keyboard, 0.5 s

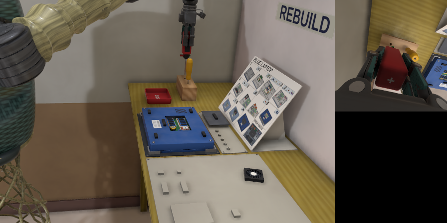R 115 349 1661, 0 100 0, 12 0 -99, 41. Camera 607, 2 40 92, 100 -5 0

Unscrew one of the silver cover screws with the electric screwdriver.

> a54 r24 s45 e19 x10
